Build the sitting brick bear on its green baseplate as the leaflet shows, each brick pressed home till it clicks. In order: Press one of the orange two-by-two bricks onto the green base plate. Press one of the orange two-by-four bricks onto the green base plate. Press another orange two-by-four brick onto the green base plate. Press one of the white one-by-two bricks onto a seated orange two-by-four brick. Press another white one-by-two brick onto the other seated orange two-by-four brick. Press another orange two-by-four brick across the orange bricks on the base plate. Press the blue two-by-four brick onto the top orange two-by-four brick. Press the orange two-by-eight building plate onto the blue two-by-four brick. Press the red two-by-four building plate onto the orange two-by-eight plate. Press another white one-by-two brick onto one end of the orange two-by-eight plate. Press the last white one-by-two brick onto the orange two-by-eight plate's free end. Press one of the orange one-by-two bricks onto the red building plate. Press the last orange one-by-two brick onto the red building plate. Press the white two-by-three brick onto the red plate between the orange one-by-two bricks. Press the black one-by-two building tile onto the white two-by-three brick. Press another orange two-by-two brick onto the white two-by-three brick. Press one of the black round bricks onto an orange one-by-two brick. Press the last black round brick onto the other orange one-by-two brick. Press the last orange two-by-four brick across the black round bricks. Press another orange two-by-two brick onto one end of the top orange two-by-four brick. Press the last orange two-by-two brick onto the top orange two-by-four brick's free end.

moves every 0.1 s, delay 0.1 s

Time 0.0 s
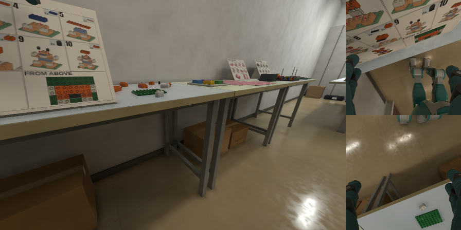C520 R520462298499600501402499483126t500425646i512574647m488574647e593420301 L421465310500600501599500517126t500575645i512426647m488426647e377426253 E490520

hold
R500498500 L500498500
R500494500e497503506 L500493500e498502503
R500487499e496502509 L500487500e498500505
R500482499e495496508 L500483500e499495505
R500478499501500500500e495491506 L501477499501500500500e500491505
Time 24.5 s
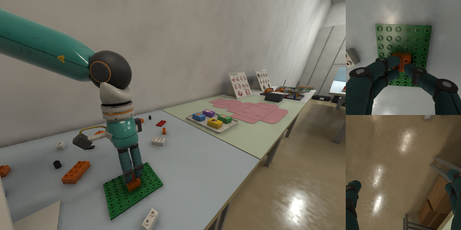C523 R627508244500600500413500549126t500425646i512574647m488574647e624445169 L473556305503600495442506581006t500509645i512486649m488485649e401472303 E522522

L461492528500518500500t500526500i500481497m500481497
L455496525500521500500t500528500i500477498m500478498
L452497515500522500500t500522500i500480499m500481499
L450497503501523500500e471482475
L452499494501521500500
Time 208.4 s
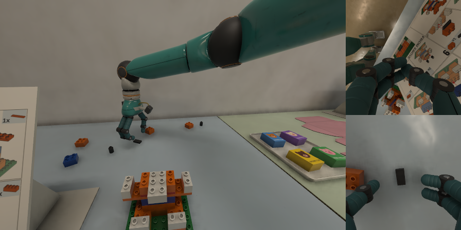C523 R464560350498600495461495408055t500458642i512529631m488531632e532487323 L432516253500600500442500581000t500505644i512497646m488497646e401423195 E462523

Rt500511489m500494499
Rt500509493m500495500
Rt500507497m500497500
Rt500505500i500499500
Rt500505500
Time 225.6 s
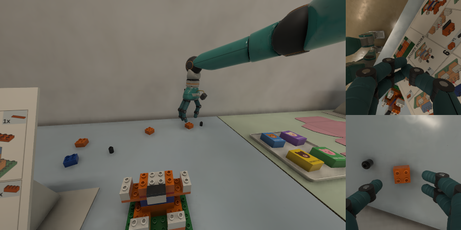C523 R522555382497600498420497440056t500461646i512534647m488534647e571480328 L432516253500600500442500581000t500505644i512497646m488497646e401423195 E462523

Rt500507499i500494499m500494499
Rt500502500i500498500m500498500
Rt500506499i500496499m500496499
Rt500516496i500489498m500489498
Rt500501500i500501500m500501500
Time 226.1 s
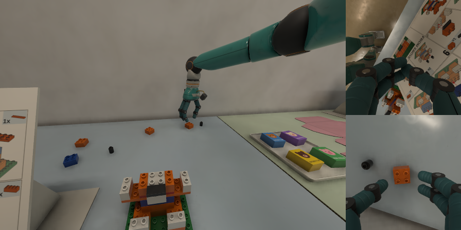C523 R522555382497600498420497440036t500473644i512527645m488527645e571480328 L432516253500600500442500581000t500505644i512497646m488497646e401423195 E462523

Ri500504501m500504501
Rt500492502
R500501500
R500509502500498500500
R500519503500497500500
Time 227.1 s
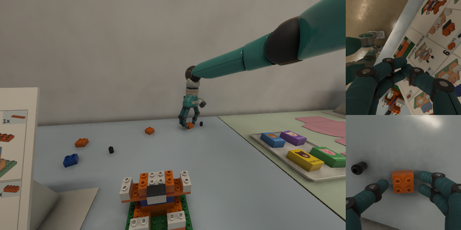C523 R522564383497600498422497438045t500469645i512530646m488530646e568485328 L432516253500600500442500581000t500505644i512497646m488497646e401423195 E462523

Rt500503500i500497500m500497500
Rt500511500i500489500m500489500
Rt500512500i500488500m500488500
Rt500511500i500488500m500488500
Rt500507497i500495498m500495498
Rt500519491i500486494m500486494
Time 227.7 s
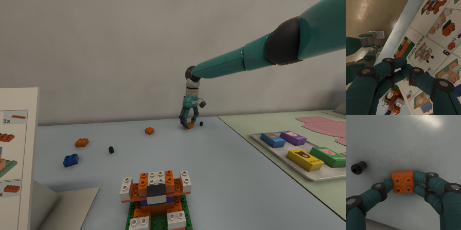C523 R522563383497600498422497438028t500477646i512522647m488522647e568485328 L432516253500600500442500581000t500505644i512497646m488497646e401423195 E462523

Rt500531483i500477489m500477489
Rt500532483i500476489m500476489
Rt500532483i500474489m500474489
hold
Rt500531484
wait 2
R499485497
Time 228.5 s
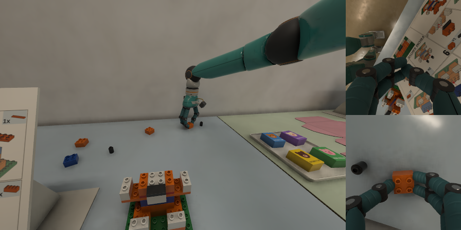C523 R522564383497600498422497438025t500479644i512521646m488521646e568485328 L432516253500600500442500581000t500505644i512497646m488497646e401423195 E462523

R497471491500501500500e513480502
R492472475500503500500
R488482457499506500500
R485487449499507500500
R484487448499508500500
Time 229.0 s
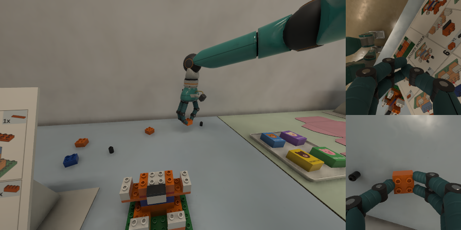C523 R517552367497600499417497444025t500479644i512521646m488521646e579476327 L432516253500600500442500581000t500505644i512497646m488497646e401423195 E462523

R484488448499509500500
R484488449499510500500
R484488449499511500500
R484488448499511500500e499493501
R484488448499510501500e495494502
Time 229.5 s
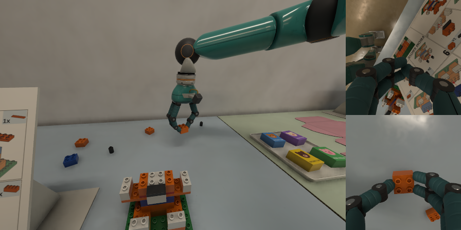C523 R509546341497600499409497458025t500479644i512521646m488521646e582474327 L432516253500600500442500581000t500505644i512497646m488497646e401423195 E462523

R484488449499510501500
R484487449500511500500
R484487450500510500500
R484488449499509500500
R484488449499509500500
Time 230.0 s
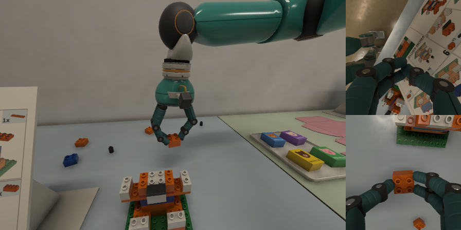C523 R500539313496600500403496476025t500479644i512521646m488521646e576472328 L432516253500600500442500581000t500505644i512497646m488497646e401423195 E462523

R485489453499508500500
R487492459499506500500
R491500470
R495508481500502499500e483505500
R497508490
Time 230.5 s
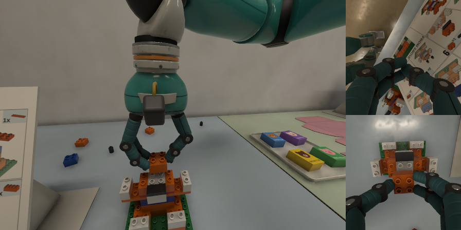C523 R493536292496600500401496487025t500479644i512521646m488521646e561476330 L432516253500600500442500581000t500505644i512497646m488497646e401423195 E462523

hold
R500500500499500501500
hold
hold
R501501499
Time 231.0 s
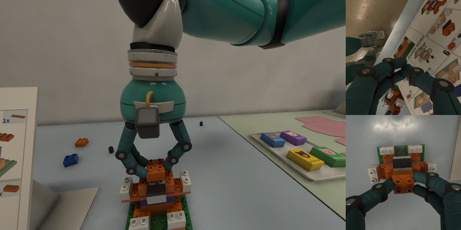C523 R492537290495600500401495488025t500479644i512521646m488521646e559476329 L432516253500600500442500581000t500505644i512497646m488497646e401423195 E462523

R501503498
R500505499500501500500
R500505500
R500503500
hold
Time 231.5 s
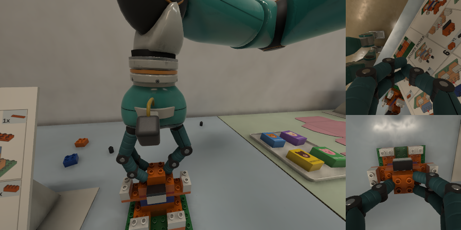C523 R493539290495600500401495488025t500479644i512521646m488521646e559477329 L432516253500600500442500581000t500505644i512497646m488497646e401423195 E462523

hold
R500500500
R500499500
hold
R499500500
R499501500
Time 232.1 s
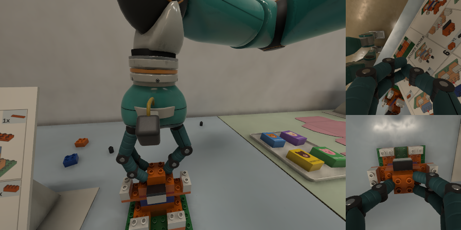C523 R493539290495600500401495488025t500479644i512521646m488521646e559477329 L432516253500600500442500581000t500505644i512497646m488497646e401423195 E462523

R500502500500499499500
R500502500
R500501500500500500500
hold
hold
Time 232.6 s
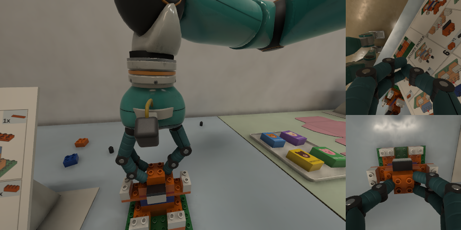C523 R492539290496600500401496488025t500479644i512521646m488521646e558478329 L432516253500600500442500581000t500505644i512497646m488497646e401423195 E462523

R500504500
R500506500
R500508500
R500510500
hold
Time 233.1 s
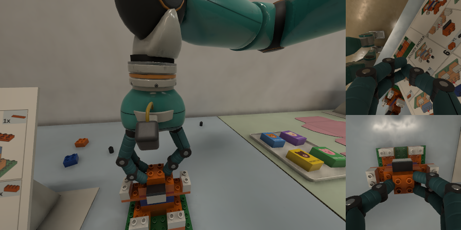C523 R492540290496600500401496488025t500479644i512521646m488521646e558479329 L432516253500600500442500581000t500505644i512497646m488497646e401423195 E462523

hold
R500504500
R501501500t500525489i500480493m500480493
Rt500509497i500493498m500493498
R500501500t500499500i500501500m500501500
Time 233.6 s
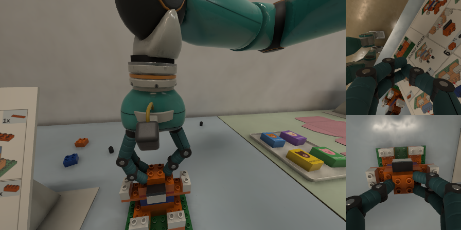C523 R493540290496600500401496488025t500479644i512521646m488521646e558478329 L432516253500600499442501581000t500505644i512497646m488497646e401423195 E462523

Rt500498500i500502500m500502500
Rt500497500i500503500m500503500
Rt500497500i500503500m500503500
Rt500497500
Rt500497500i500503500m500503500
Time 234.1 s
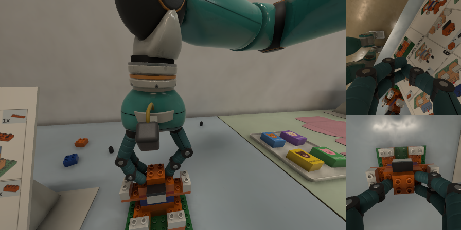C523 R493540290496600500401496488035t500474645i512526646m488526646e558478329 L432516253500600500442500581000t500505644i512497646m488497646e401423195 E462523

Lt500499500
Rt500498500
R501498500t500498501
R502487504
R504476511
R511484526i500501500m500501500
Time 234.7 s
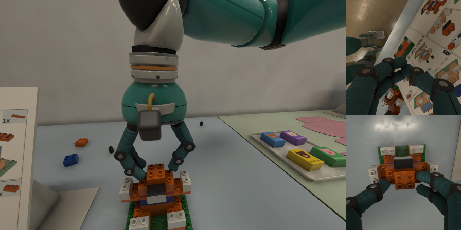C523 R494535292496600500401496488040t500470645i512528646m488528646e560475330 L432516253500600500442500581000t500505645i512497646m488497646e401423195 E462523

R519500540499499500500t500503500i500498500m500498500
R523508548499498501500t500506499i500496500m500497500
R523509550500498501500t500503500i500498500
R522509549500498501500t500504499i500498500m500498500
R522509549500498501500t500512497i500491498m500491498
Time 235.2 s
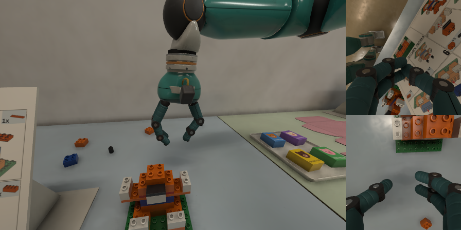C523 R505537317495600498401494485033t500475645i512525646m488525646e581470327 L432516253500600500442500581000t500505645i512497646m488497646e401423195 E462523

R523509549501498501500t500501500i500499500m500499500
R523509549501498501500t500508498i500493499m500493499
R522509549500497501500t500496502i500501501m500501501
R522509549500497501500i500501501m500501501e510496496
R522509549501498501500
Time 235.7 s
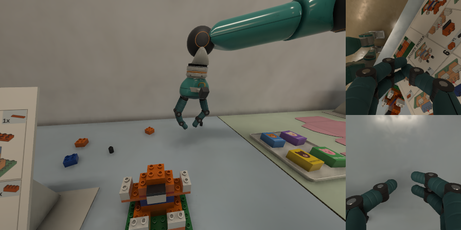C523 R517542344493600498402493480025t500479645i512521646m488521646e591468323 L432516253500600500442500581000t500505645i512497646m488497646e401423195 E462523

R522508549501498501500
R523509549500497501500
R523509550500497501500
R522509549
R522509548501498501500
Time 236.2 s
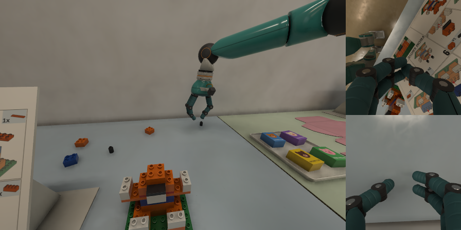C523 R529546368491600497403490477027t500477646i512522646m488522646e591471324 L432516253500600500442500581000t500505645i512497646m488497646e401423195 E462523

R521508546
R518509540501499500500
R512513528
R507516516
R503511507
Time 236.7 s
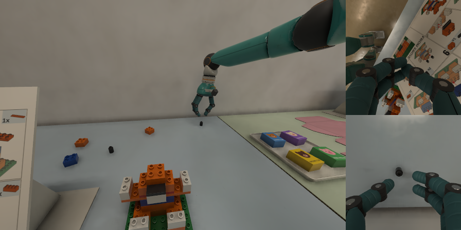C523 R538553388490599497404489475027t500477646i512522646m488522646e580479327 L432516253500600500442500581000t500505645i512497646m488497646e401423195 E462523

R501504502
hold
hold
hold
hold
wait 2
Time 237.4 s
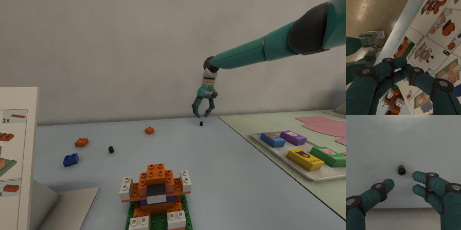C523 R539554389490599498404490475027t500477646i512522646m488522646e580480327 L432516253500600500442500581000t500505645i512497646m488497646e401423195 E462523

R499511500
R499522500
R499524499e493509500
R499517500
R500509501
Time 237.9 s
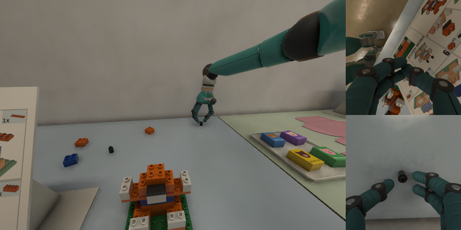C523 R538563389490599497404490475027t500477646i512522646m488522646e577484327 L432516253500600500442500581000t500505645i512497646m488497646e401423195 E462523

hold
hold
Rt500504500i500496500m500496500
Rt500511500i500489500m500489500
Rt500504499i500498500m500498500
Rt500502500i500498500m500498500
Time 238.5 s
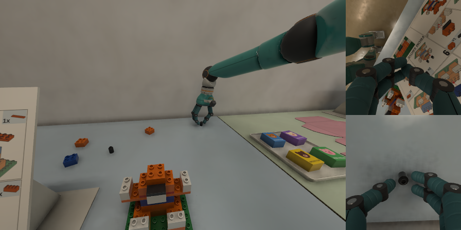C523 R538564389490599498404490475015t500484646i512516647m488516647e577484327 L432516253500600500442500581000t500505645i512497646m488497646e401423195 E462523

Rt500501500i500499500m500499500
Rt500507499i500494499m500495499
Rt500503500i500497500m500497500
hold
Rt500505498i500495498m500497499
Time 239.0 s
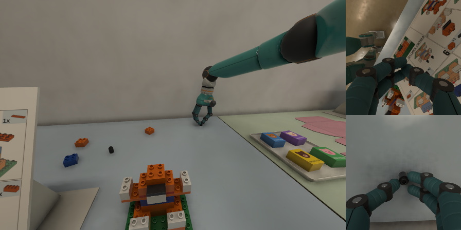C523 R538564389490599498404490475010t500486645i512515647m488513646e577484327 L432516253500600500442500581000t500505645i512497646m488497646e401423195 E462523

Rt500510495i500491496m500493497
Rt500511495i500490496m500493497
Rt500511496i500489496m500494498
Rt500509496i500488496
hold
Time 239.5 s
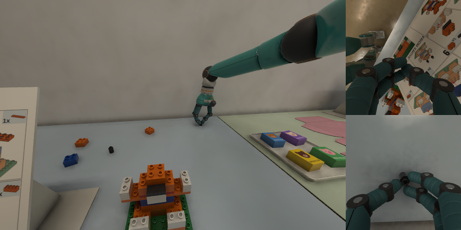C523 R538563389490599498404490475003t500490644i512515647m488506643e577484327 L432516253500600500442500581000t500505645i512497646m488497646e401423195 E462523

Rt500509496i500486495
Rm500499500
R499495499
R499482496500499500500
R497470489500497500500
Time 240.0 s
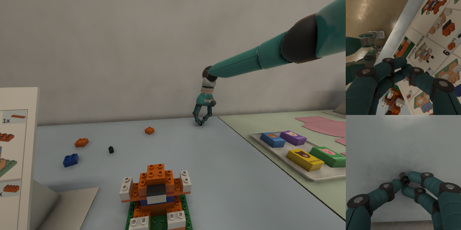C523 R538563389490599497404490475003t500490644i512515647m488504643e577484327 L432516253500600500442500581000t500505645i512497646m488497646e401423195 E462523

R493470473499494501500
R488474458499491501500
R487477451499488500500
R486478450498486500500
R486479450498485500500
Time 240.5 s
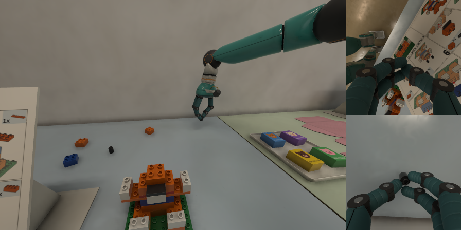C523 R533548373490599497408490462002t500490644i512515647m488504643e591473324 L432516253500600500442500581000t500505645i512497646m488497646e401423195 E462523

R486480451498484501500e512483494
R484480451498483501500e507484496
R482481451498482500500
R479484451497482500500
R476485452497482500500t500508497i500485494
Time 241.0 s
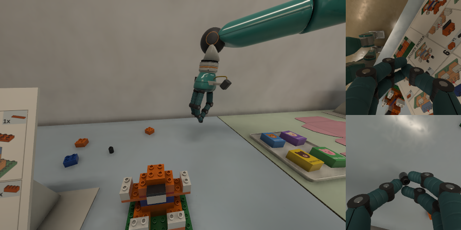C523 R524536343493599492426489433002t500490644i512515647m488504643e596465321 L432516253500600500442501581000t500505645i512497646m488497646e401423195 E462523

R474488453498481500500
R472490454499481500500
R469493455498482500500
R467496457498483500500
R466498457499484500500e458510512
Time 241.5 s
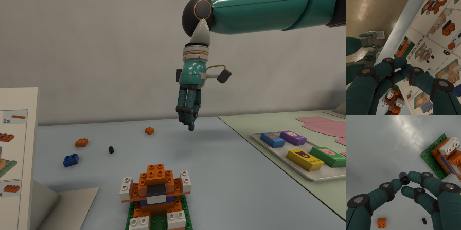C523 R509531317497599487453487413003t500490645i512514647m488504643e583469326 L432516253500600500442500581000t500505645i512497646m488497646e401423195 E462523

R465499458499485500500e453509510
R464500458499485500500e449511508 Lt500498499
R465501460499487500500e448511504
R468504463499490499500
R474508470499493500500
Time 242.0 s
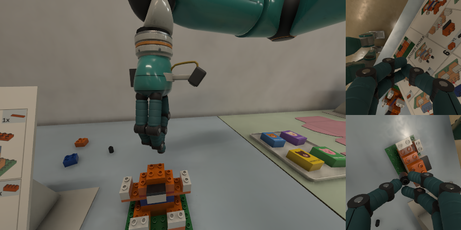C523 R491530297501599485476486404003t500490645i512514647m488504643e561473330 L432516253500600499442501581000t500505644i512497646m488497646e401423195 E462523

R485516482499496500500
R495519493
R499513499500500501500
Rt500507497
hold
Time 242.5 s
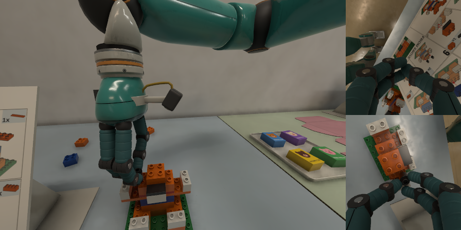C523 R484537288502599485483485403003t500489645i512514647m488504643e550479329 L432515253500600500442500581000t500505644i512497646m488497646e401423195 E462523

hold
R504501500
R508501501499500499500
R506503501
R502504501
